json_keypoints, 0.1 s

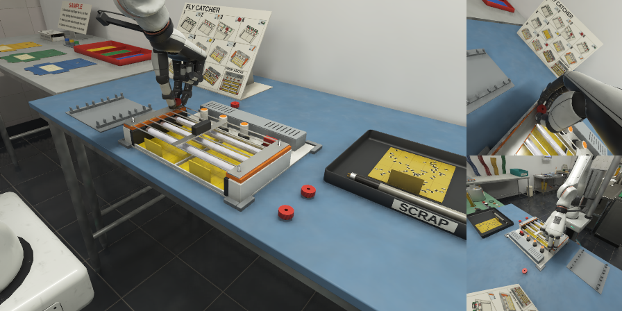R 593 164 81, -2 0 -100, 95 30 -2, 17, tips 22 48 176, 34 88 177, 8 85 178, -14 61 80, -31 59 72. Base. Camera 77 -471 380, 66 55 -50, 65 -76 1
{"arm": {"points": [595.2, 164.7, 201.0, 575.4, 158.6, 81.4, 611.1, 169.9, 80.7], "thumb": [21.8, 47.6, 176.2], "index": [33.5, 87.7, 177.4], "middle": [8.4, 84.9, 177.5], "ring": [-14.3, 61.1, 79.5], "little": [-31.2, 59.4, 72.3]}, "base": [0.0, 0.0, 0.000]}

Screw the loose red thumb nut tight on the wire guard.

{"arm": {"points": [595.0, 166.0, 201.2, 582.1, 162.4, 81.4, 604.1, 166.9, 81.0], "thumb": [24.3, 61.5, 172.0], "index": [32.3, 81.0, 175.4], "middle": [9.0, 78.9, 174.6], "ring": [-14.5, 61.5, 79.2], "little": [-30.4, 59.0, 72.3]}, "base": [0.0, -0.1, 0.000]}
